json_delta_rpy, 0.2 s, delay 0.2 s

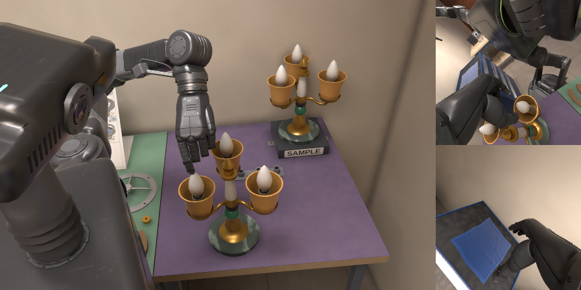R 338 -518 510, 0 0 -100, 100 0 0, 96, tips 15 -12 123, 21 106 124, 4 106 125, -13 107 122, -28 104 102. L 213 254 324, 0 0 -100, 35 94 0, 31, tips 15 -15 124, 15 -78 125, 7 -44 72, -10 -41 63, -22 -39 56. Base. Camera 91 -308 811, 24 74 -62, 93 -37 -8

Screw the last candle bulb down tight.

{"left": {"position": {"x": 0.3, "y": -0.2, "z": 7.1}}}
